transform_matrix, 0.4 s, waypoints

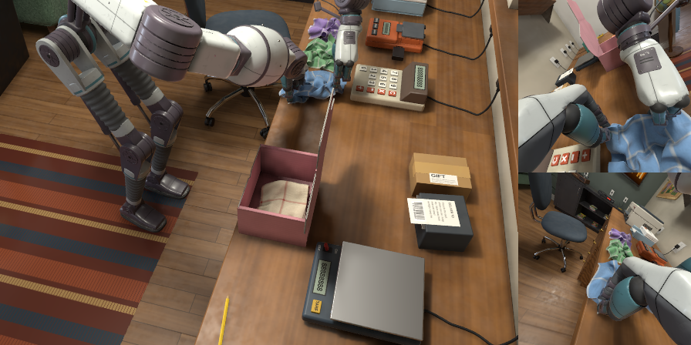R 599 99 771, 0 0 -100, -1 100 0, 0, tips 23 48 154, 29 66 156, 9 54 88. L 727 159 828, -3 -1 -100, -44 90 0, 0, tips 23 -48 154, 27 -67 156, 9 -56 79. Base. Camera 1005 -1024 1743, -28 60 -75, 91 42 0
right matrix: -1.000 -0.014 0.003 0.599 -0.014 1.000 0.002 0.099 -0.003 0.002 -1.000 0.771; gripper: 0.000; thumb: 0.023 0.048 0.154; index: 0.029 0.066 0.156; middle: 0.009 0.054 0.088
left matrix: -0.897 -0.441 -0.033 0.727 -0.441 0.898 -0.013 0.159 0.035 0.003 -0.999 0.828; gripper: 0.000; thumb: 0.023 -0.048 0.154; index: 0.027 -0.067 0.156; middle: 0.009 -0.056 0.079
base: 0.000 0.000 0.000

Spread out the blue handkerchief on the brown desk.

right matrix: -1.000 -0.016 0.001 0.598 -0.016 1.000 -0.001 0.098 -0.001 -0.001 -1.000 0.767; thumb: 0.024 0.066 0.147; index: 0.029 0.046 0.148; middle: 0.009 0.054 0.082
left thumb: 0.023 -0.067 0.147; index: 0.028 -0.047 0.148; middle: 0.009 -0.055 0.079
